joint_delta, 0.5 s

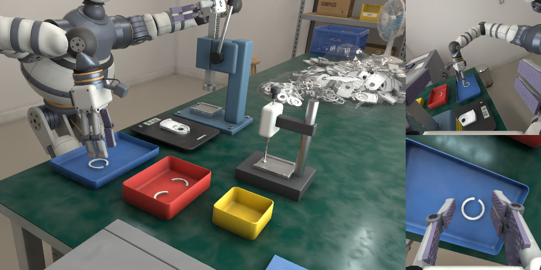R joints -26 115 -125 108 98 75 19, 454 -325 56, 20 3 -98, 34 -94 5, 55. L joints 144 64 80 102 4 -64 87, 367 103 332, -19 -98 -8, -92 20 -32, 120. Torso joints 347. Camera 1017 -837 424, -46 79 -41, 84 53 7

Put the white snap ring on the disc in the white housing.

R437487528508461481510500 L498501499501500500498500 T501
